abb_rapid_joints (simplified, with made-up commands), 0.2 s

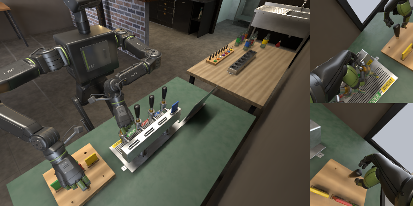R joints 105 67 -123 95 -110 38 -141, 542 -390 932, 0 1 -100, 100 1 0, 40, tips 14 19 125, 24 75 125, 6 74 125, -10 40 66, -22 39 60. L joints 87 -1 -91 84 52 -76 73, 495 -146 977, -1 1 -100, -95 30 1, 12, tips 18 -27 107, 18 -65 108, 6 -45 63, -10 -43 56, -22 -41 51. Torso joints 443. Base. Camera 903 -372 1590, -49 54 -69, 72 70 3
T_ROB_R: MoveAbsJ [104.8,67.4,-122.9,95.1,-109.6,38.1,-140.7], v10, fine, tool0;
T_ROB_R: g_MoveTo 40.4;
T_ROB_R: Set_thumb [14.5,19.3,124.7];
T_ROB_R: Set_index [23.7,74.9,125.4];
T_ROB_R: Set_middle [5.8,74.3,125.3];
T_ROB_R: Set_ring [-9.7,39.6,65.8];
T_ROB_R: Set_little [-21.7,38.7,59.7];
T_ROB_L: MoveAbsJ [86.8,-1.4,-91.2,84.2,52.2,-76.2,73.2], v10, fine, tool0;
T_ROB_L: g_MoveTo 12.5;
T_ROB_L: Set_thumb [17.6,-27.4,107.4];
T_ROB_L: Set_index [17.5,-64.6,108.2];
T_ROB_L: Set_middle [6.4,-45.2,62.5];
T_ROB_L: Set_ring [-9.9,-43.3,55.8];
T_ROB_L: Set_little [-21.7,-41.3,50.7];
Set_torso [442.9];
Set_base [0.0,0.0,0.0];

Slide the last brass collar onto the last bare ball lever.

T_ROB_R: MoveAbsJ [103.1,67.0,-123.1,94.6,-111.1,36.5,-139.3], v80, fine, tool0;
T_ROB_R: g_MoveTo 29.6;
T_ROB_R: Set_thumb [15.5,25.3,124.7];
T_ROB_R: Set_index [23.7,69.9,125.4];
T_ROB_R: Set_middle [5.8,69.3,125.3];
T_ROB_R: Set_ring [-9.8,39.8,65.0];
T_ROB_R: Set_little [-21.5,38.6,59.7];
T_ROB_L: MoveAbsJ [89.0,-1.2,-88.8,84.5,54.6,-78.4,71.8], v150, fine, tool0;
T_ROB_L: g_MoveTo 19.1;
T_ROB_L: Set_thumb [16.6,-23.4,106.4];
T_ROB_L: Set_index [16.5,-69.6,107.2];
T_ROB_L: Set_middle [6.4,-43.2,69.5];
T_ROB_L: Set_ring [-9.9,-42.3,58.8];
T_ROB_L: Set_little [-21.7,-40.3,53.7];
Set_base [0.1,-0.1,0.0];
